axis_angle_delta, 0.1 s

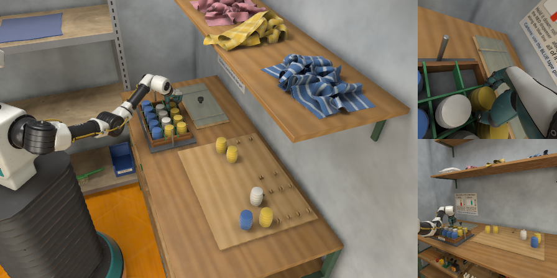R 723 -300 70, 0 -1 -100, 100 -2 0, 44, tips 15 14 124, 24 75 125, 6 72 125, -10 43 56, -22 42 51. Base. Camera -552 -1086 1116, 69 31 -65, 41 -91 0

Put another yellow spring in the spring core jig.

position: 0.0 0.0 -0.1; gripper: 5.1; thumb: 0.0 -0.5 0.0; index: 0.0 0.4 0.0; middle: 0.0 0.4 0.0; ring: 0.0 0.0 0.0; little: 0.0 0.0 0.0
base: 0.0 0.0 0.0
